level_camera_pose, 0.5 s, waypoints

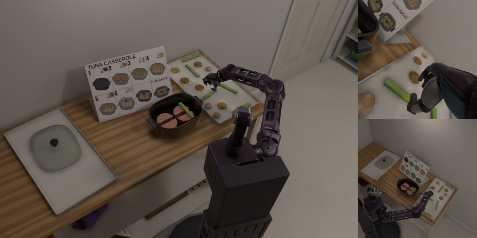R 253 1334 1440, -1 100 1, -69 -2 72, 20, tips 14 17 91, 14 62 92, 5 36 62, -8 33 56, -18 33 50. Base. Camera 1398, 5 74 67, 100 -6 0
R563834610499600501431498572020t500500500i500500500m500500500r500500500l500500500 B500500500

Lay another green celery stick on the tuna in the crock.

R564850610499600501431499572019i500499500r500500499l500500499
